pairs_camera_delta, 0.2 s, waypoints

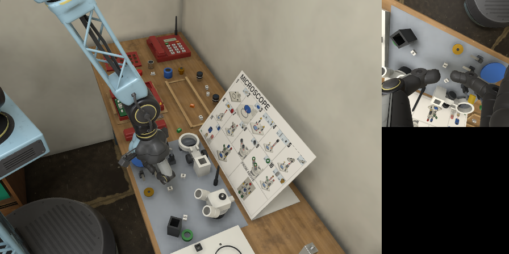R -106 145 972, 7 73 69, -70 -46 55, 17, tips 0 -21 158, 30 122 159, 0 19 161, -30 122 159. Base. Camera 933, 5 -69 -72

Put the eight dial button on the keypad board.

position x=+10 y=+10 z=+19 rotation rx=+1.4 ry=-14.0 rz=-12.2 grip=-1 thumb thumb_x=+0 thumb_y=+0 thumb_z=+0 index index_x=+0 index_y=+4 index_z=-4 middle middle_x=+0 middle_y=+0 middle_z=+0 ring ring_x=+0 ring_y=+3 ring_z=-3 | base forward=+0 left=+0 turn_left=+0.0
